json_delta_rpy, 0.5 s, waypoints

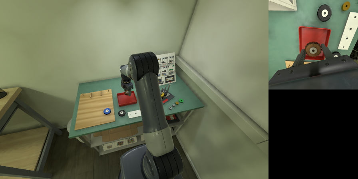R 587 27 916, -1 0 -100, -94 -33 1, 57. Base. Head -16 46. Camera 19 132 1543, 67 -19 -72, -28 -96 0

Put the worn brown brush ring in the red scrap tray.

{"arm": {"position": {"x": 1.4, "y": 6.7, "z": -22.0}, "rotation": {"roll": 0.2, "pitch": -0.2, "yaw": 0.0}, "grip": 0.45}, "head": {"pan": -0.2, "tilt": -0.1}}
